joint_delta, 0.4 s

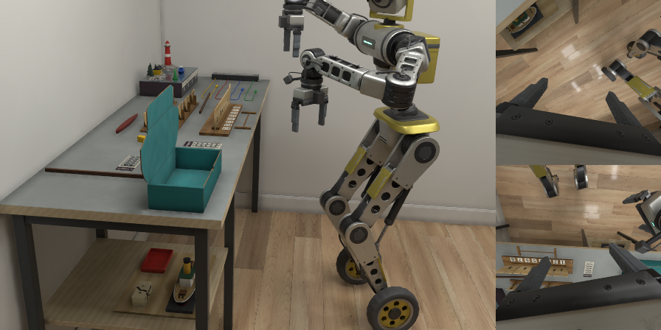R joints 119 6 -92 80 -62 97 -105, 402 37 1108, 0 0 -100, 0 100 0, 110. L joints 66 59 -63 117 81 -101 -6, 390 250 910, 0 0 -100, -87 -50 0, 110. Torso joints 376. Base. Camera 895 1835 1405, -18 -92 -36, -98 18 3

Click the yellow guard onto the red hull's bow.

R498498499493500502495500 L501497499494500499498500 B509500496
